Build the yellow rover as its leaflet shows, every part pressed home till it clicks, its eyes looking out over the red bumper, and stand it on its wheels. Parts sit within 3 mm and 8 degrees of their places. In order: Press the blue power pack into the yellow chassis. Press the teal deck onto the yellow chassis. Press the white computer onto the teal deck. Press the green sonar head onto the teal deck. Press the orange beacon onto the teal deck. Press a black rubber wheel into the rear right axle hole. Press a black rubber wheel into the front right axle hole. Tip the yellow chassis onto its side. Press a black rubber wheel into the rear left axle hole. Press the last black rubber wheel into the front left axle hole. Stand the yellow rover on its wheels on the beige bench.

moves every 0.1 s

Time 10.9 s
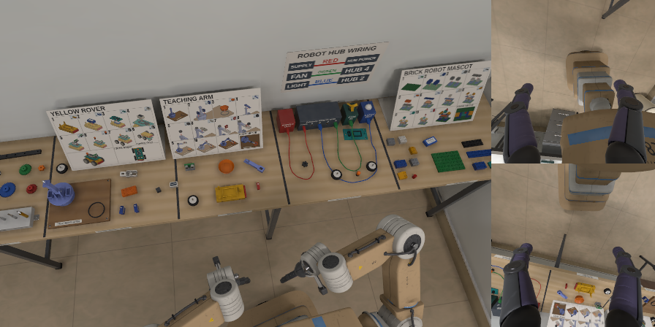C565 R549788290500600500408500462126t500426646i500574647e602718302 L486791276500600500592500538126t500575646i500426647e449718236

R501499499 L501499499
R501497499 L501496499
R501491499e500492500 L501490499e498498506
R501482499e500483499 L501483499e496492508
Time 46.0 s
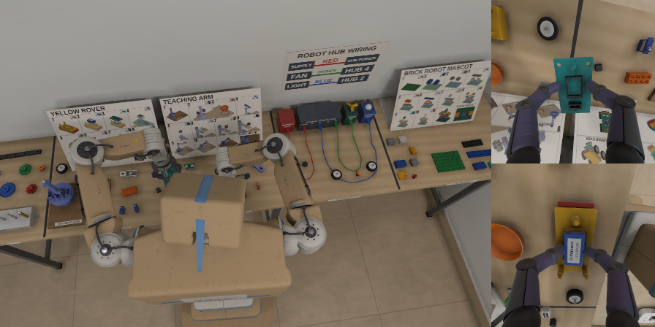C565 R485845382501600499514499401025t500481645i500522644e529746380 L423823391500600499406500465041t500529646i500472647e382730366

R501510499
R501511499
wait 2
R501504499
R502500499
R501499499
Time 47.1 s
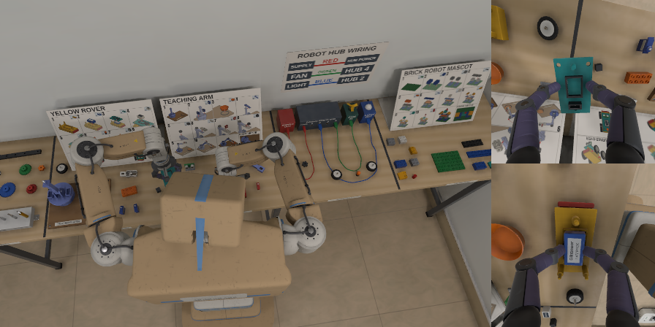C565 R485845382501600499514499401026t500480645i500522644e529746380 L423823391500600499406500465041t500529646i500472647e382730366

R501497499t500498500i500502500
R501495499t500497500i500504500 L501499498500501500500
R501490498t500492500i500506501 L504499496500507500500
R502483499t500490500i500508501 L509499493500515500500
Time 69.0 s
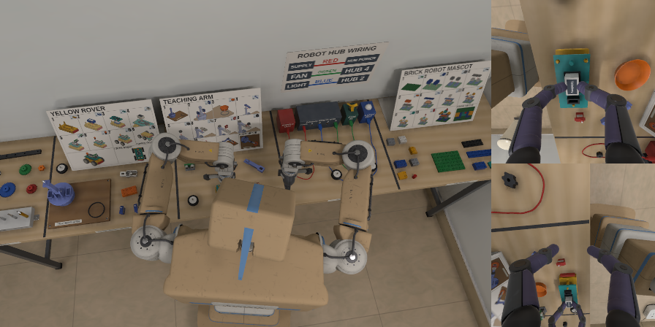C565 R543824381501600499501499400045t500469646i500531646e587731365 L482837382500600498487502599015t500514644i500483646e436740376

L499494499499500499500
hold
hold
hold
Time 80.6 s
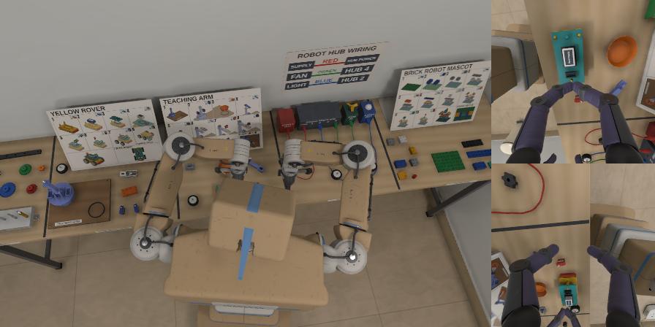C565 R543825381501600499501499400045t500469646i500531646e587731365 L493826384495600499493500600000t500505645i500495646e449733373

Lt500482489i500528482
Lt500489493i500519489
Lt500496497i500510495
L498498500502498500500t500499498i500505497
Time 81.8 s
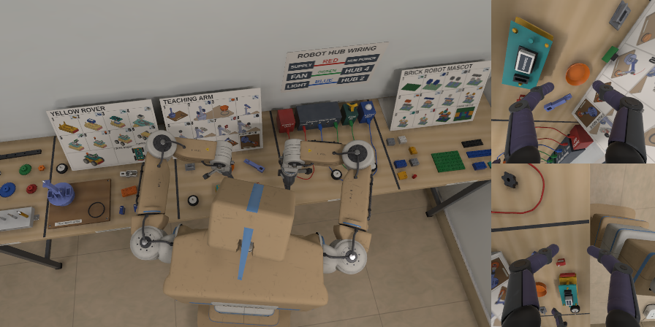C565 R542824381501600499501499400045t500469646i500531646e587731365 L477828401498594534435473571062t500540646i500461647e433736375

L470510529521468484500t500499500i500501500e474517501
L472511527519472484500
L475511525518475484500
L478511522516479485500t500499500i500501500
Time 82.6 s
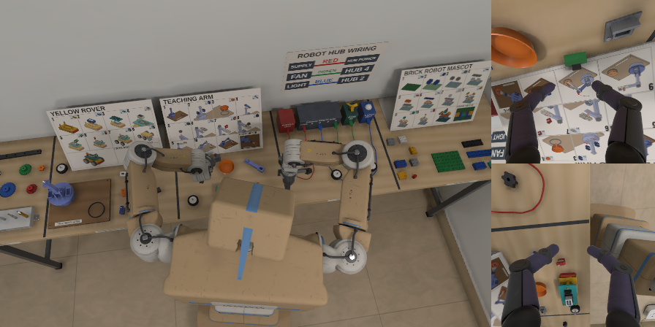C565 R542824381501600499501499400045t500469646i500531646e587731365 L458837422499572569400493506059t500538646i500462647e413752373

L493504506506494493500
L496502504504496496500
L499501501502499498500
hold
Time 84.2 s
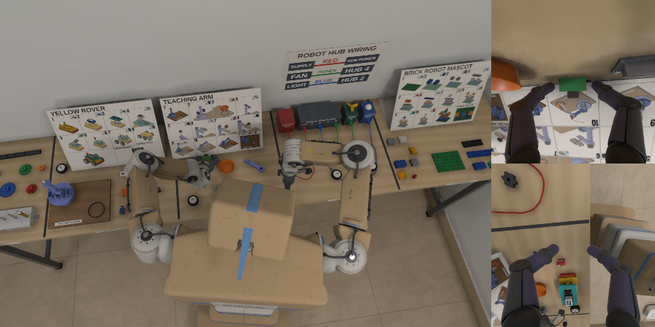C565 R542824381501600499501499400045t500469646i500531646e587731365 L456851424499567574400500499059t500538646i500462647e413762371

hold
Lt500495500i500505500
L500499499
Lt500495500i500505500
Lt500495500i500505500
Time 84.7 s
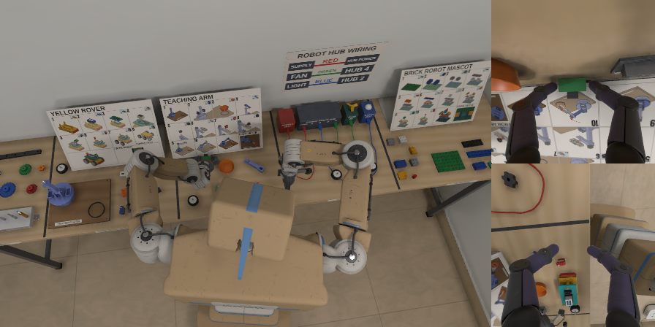C565 R542824381501600499501499400045t500469646i500531646e587731365 L456851424499567574400500499051t500534646i500466647e413762371

Lt500495500i500505500
Lt500495500i500505500
Lt500495500i500505500
Lt500498500i500502500
Lt500486496i500521493
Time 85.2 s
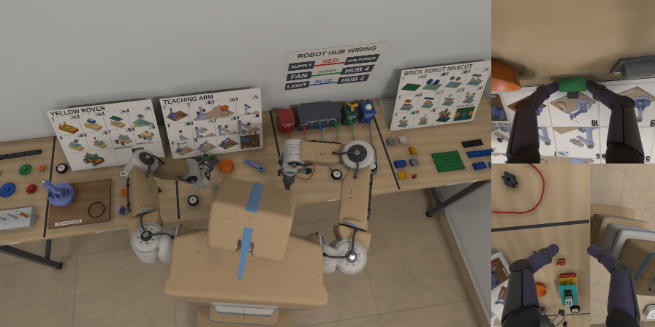C565 R542824381501600499501499400045t500469646i500531646e587731365 L456851424499567574400500499041t500528646i500471647e413762371

Lt500473489i500540481
Lt500463481i500552468
Li500551470
L500493499t500463482i500551470
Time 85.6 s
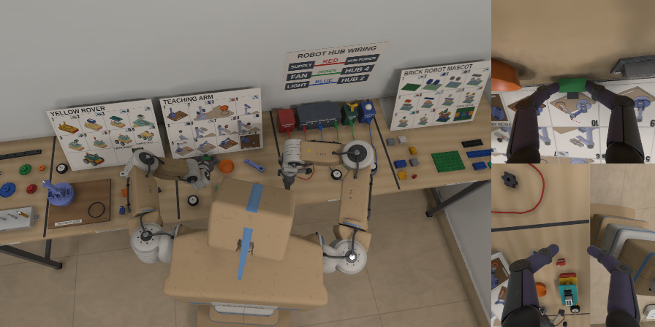C565 R542824381501600499501499400045t500469646i500531646e587731365 L456851424499567574400500499037t500526645i500473646e413762371

L500483499t500464482
L499474496497500499500
L495470492492499499500
L490473485485499498500e484480497
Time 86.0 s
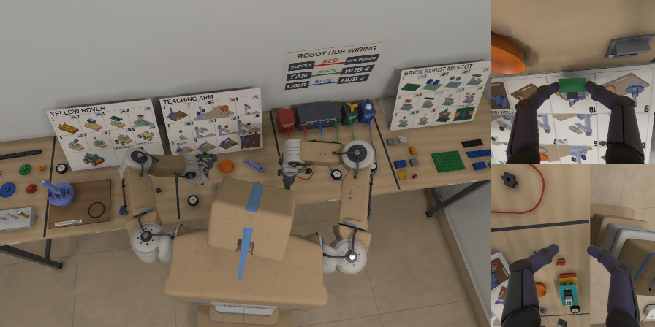C565 R542824381501600499501499400045t500469646i500531646e587731365 L456843423500571570400501499037t500526645i500473646e408758371

L484483479477499498500e484477497
L480492474471498497500e485478496
L478497471468497497500
L478498471468497498500
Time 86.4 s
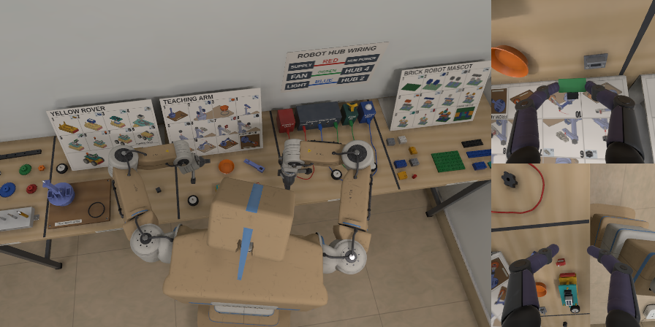C565 R542825381501600499501499400045t500469646i500531646e587731365 L448839412502591541400504496037t500526645i500473646e401750369

L479498471468497498500
L480500472469497498500
L481501472469497498500
L483502474472498498500e516495507
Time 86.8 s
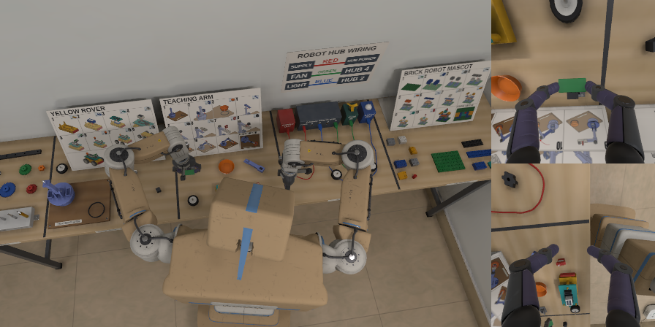C565 R542824381501600499501499400045t500469646i500531646e587731365 L439840400504600500401504490037t500526645i500473646e400747368

L484502476475498499500e521495510
L486502480478498499500e524501511
L488503482480499499500e528505510
L490506485484499499500e528507511
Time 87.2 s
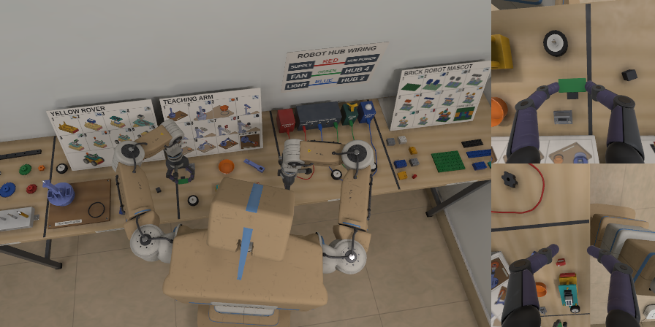C565 R542825381501600499501499400045t500469646i500531646e587731365 L434841392506596471401502487037t500526645i500473646e408747372

L492509488488499500500e526513507
L495511491492499501500
L498511494
L500508497
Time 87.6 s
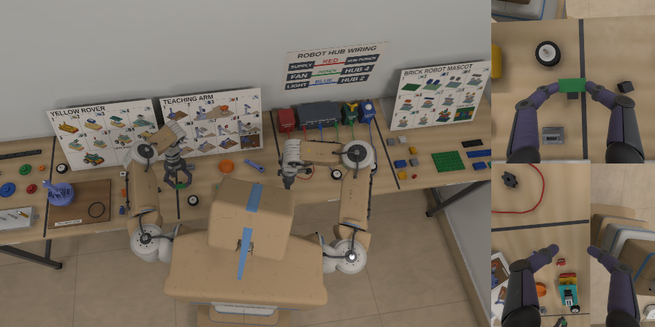C565 R542825381501600499501499400045t500469646i500531646e587731365 L431845388507590456401500485037t500526645i500473646e415752374

L501503498
L501500498
hold
hold
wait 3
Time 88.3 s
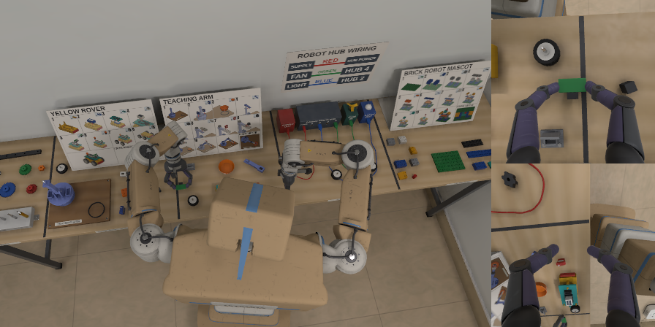C565 R542824381501600499501499400045t500469646i500531646e587731365 L431847388506590456401500486037t500526645i500473646e416753374

L500498497
hold
hold
hold
L501500498501500500500
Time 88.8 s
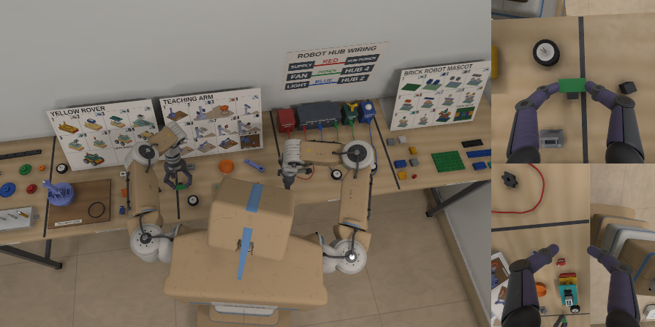C565 R542824381501600499501499400045t500469646i500531646e587731365 L431847388506590456401500486037t500526645i500473646e416752374

L501502499
L500504499501500499500
L500505499
L500505498
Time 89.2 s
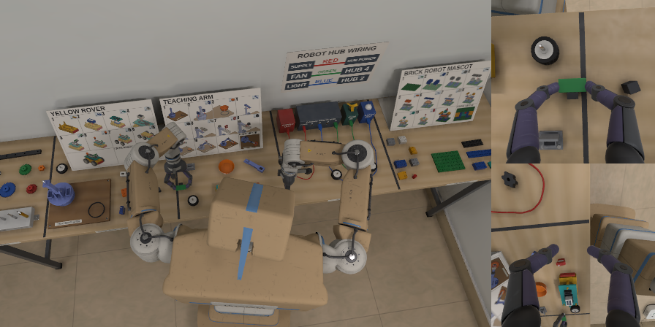C565 R542824381501600499501499400045t500469646i500531646e587731365 L431849388507590457401501486037t500526645i500473646e415754373

L501504498
L501503498
L501502498
hold
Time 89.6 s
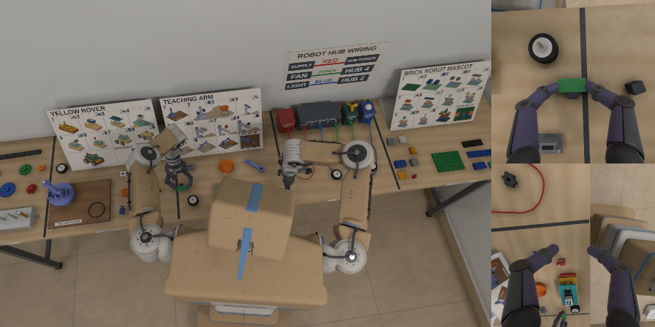C565 R542824381501600499501499400045t500469646i500531646e587731365 L431851388507590457401501486037t500526645i500473646e416755373

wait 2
L500498498t500481493i500530489
L500497498t500500499i500501500
L500496498t500502500i500498500
L501494498t500504500i500496500
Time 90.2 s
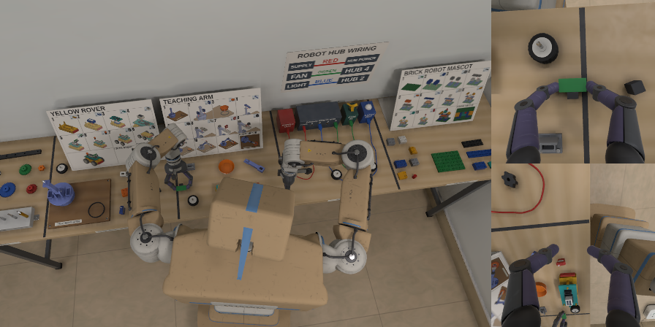C565 R542824381501600499501499400045t500469646i500531646e587731365 L431851388507590458401501486040t500528645i500471646e416755373

L501488497t500508501i500492500
L501481497t500510501i500491500
L501472497504500501500t500507501i500494500
L500468495510500502500i500498500
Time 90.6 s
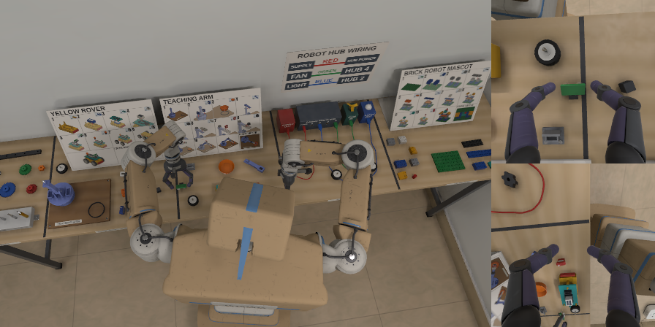C565 R542825381501600499501499400045t500469646i500531646e587731365 L431844388507591459401501486058t500537646i500463646e411750373

L500476494519500504500
L500490493526500505500e457485479
L502496493530500504500
L503497493531500504500
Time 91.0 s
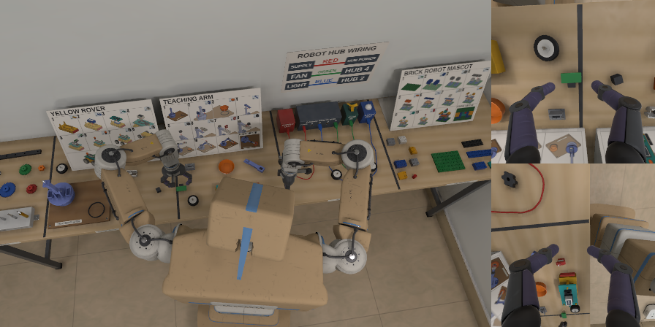C565 R542824381501600499501499400045t500469646i500531646e587731365 L430839387501600492401500486058t500538646i500463646e393743364

L503499493530500504500
L503499493529500504500
L502499494527500504500
L501498495524500504500
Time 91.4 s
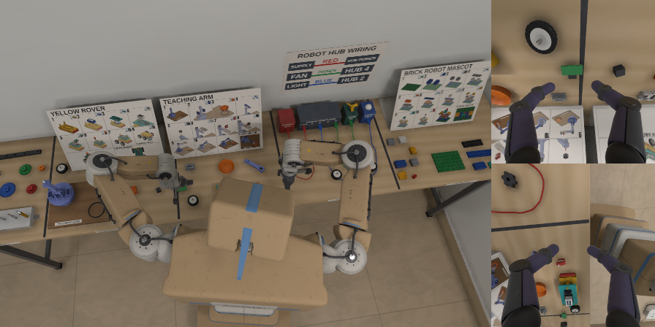C565 R542824381501600499501499400045t500469646i500531646e587731365 L431839386496596528401500485058t500538646i500463646e388746361

L501499495521500504500e520512515
L502499495519500504500e531512521
L502499497515500503500e543508524
L503500497512501502500e560501528
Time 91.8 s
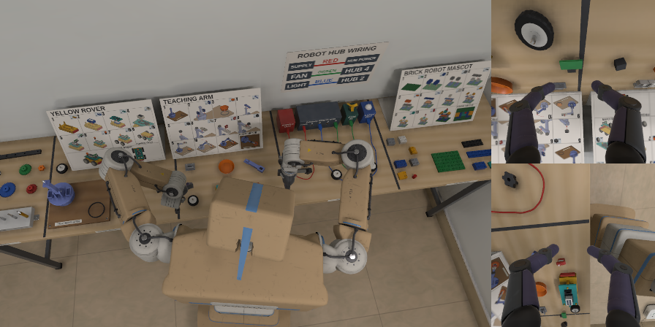C565 R542824381501600499501499400045t500469646i500531646e587730365 L431838385492583555401500486058t500538646i500463646e399750368

L502501498509500501500e568496526
L501497501506500501500e560491516
L499497501504499502500
Le515499504
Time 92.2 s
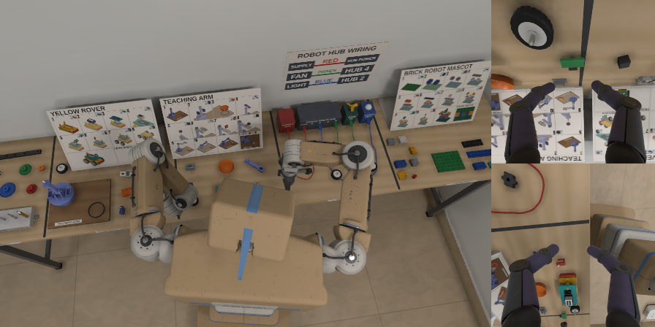C565 R542825381501600499501499400045t500469646i500531646e587731365 L431839385492577563401500487058t500538646i500463646e423748375

Le497500500
Le494500500
L501500497500500500500e499500501
Le498499501
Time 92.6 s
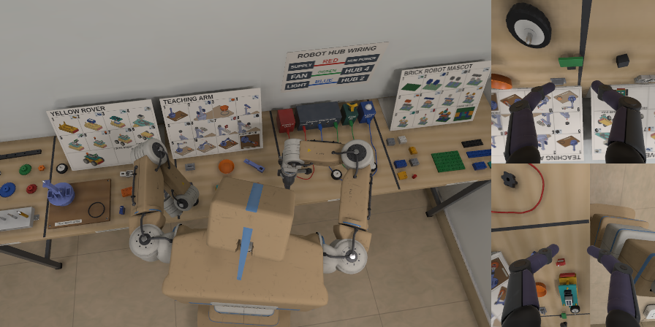C565 R542825381501600499501499400045t500469646i500531646e587731365 L431839386491577563401500486058t500538646i500463646e423748375

hold
L501499497
L502508496
L503516495
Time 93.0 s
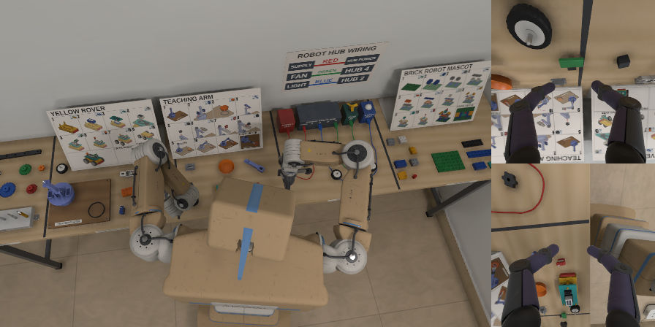C565 R542824381501600499501499400045t500469646i500531646e587731365 L431840385491577563401500486058t500538646i500463646e423749375

L503521495501499500500
L502520495
L501516495
L501510496e490507498
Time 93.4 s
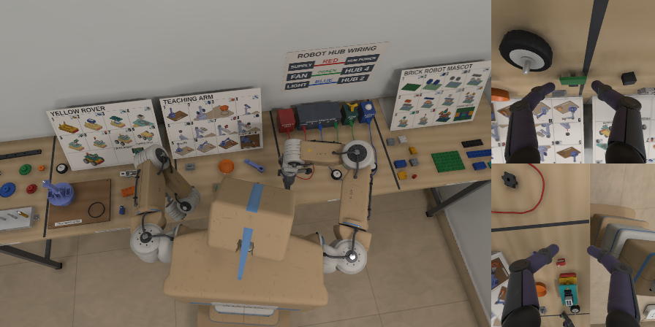C565 R542824381501600499501499400045t500469646i500531646e587731365 L432849385490576564401500485058t500538646i500463646e423757374

L501505497e490504498
Le490502498
L501499497
hold
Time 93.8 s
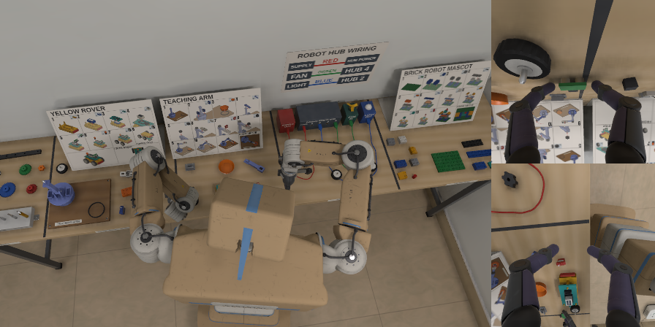C565 R542824381501600499501499400045t500469646i500531646e587731365 L431851385490576564401500485058t500538646i500463646e419759373

hold
hold
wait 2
L502497497
hold
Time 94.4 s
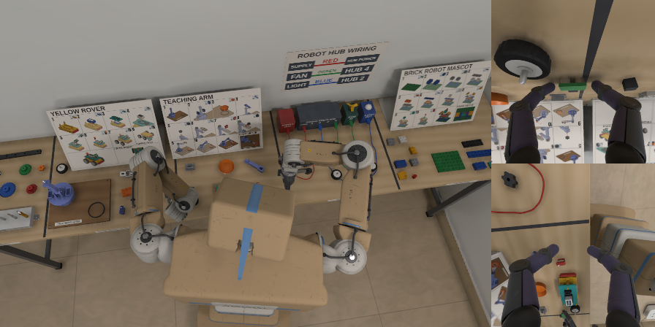C565 R542824381501600499501499400045t500469646i500531646e587731365 L431851385490577564401500485058t500538646i500463646e419759373

hold
hold
L502499498t500495500i500505500
L502499499e493500499
L501499498t500495500e492500498
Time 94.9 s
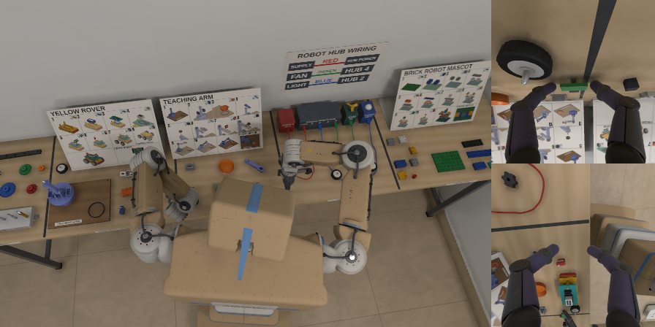C565 R542825381501600499501499400045t500469646i500531646e587731365 L432851385490577564401500485052t500534646i500466646e418760373

Lt500495500i500505500
Lt500495500i500505500
Lt500495500
Lt500495500i500505500
